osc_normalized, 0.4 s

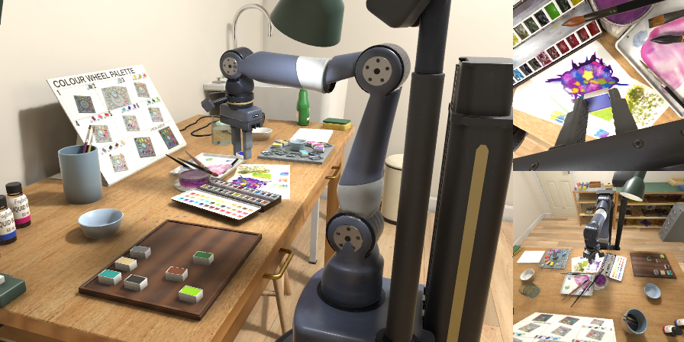R 362 -56 82, 0 -8 -100, 88 -47 4, 29. Base. Camera -57 970 402, 33 -89 -32, -94 -35 -1

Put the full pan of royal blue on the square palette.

[-0.189, -0.546, 0.000, -0.017, -0.008, -0.013, 0.64, 0.000, 0.000, 0.000]
